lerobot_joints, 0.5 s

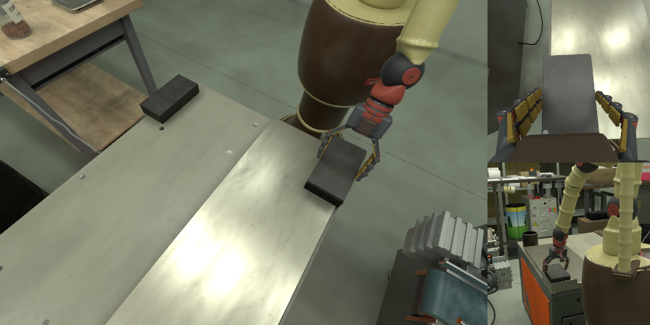R joints 21 -10 97 70 -96 10 118, 477 -226 58, 31 -31 -90, -71 -71 0, 111. Torso joints 251. Camera 754 -584 628, -50 12 -86, 19 98 2
{"j1.pos": 21.5, "j2.pos": -9.9, "j3.pos": 97.0, "j4.pos": 70.1, "j5.pos": -96.1, "j6.pos": 10.0, "j7.pos": 117.7, "grip.pos": 84, "t1.pos": 251.2}

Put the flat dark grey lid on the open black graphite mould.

{"j1.pos": 21.4, "j2.pos": -8.9, "j3.pos": 96.7, "j4.pos": 69.9, "j5.pos": -99.0, "j6.pos": 10.1, "j7.pos": 120.7, "grip.pos": 70, "t1.pos": 251.3}
